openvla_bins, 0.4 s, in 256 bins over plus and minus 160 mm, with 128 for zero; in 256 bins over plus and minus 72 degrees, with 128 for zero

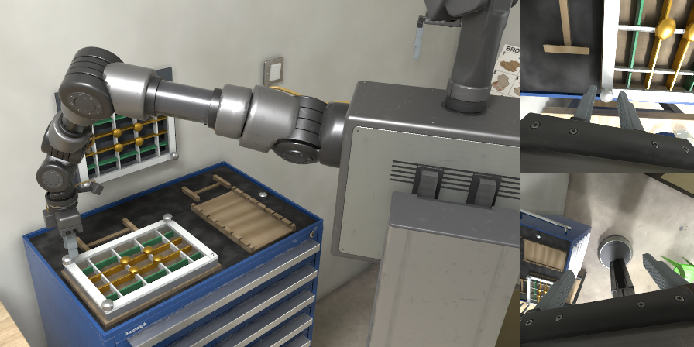R 427 -274 1237, -3 87 49, 96 15 -22, 110. L -449 176 1261, -3 87 49, 52 43 -73, 34. Base. Camera 850, 3 -87 -49

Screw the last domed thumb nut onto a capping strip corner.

128 128 128 128 128 128 255 171 101 155 127 110 120 79 128 128 128
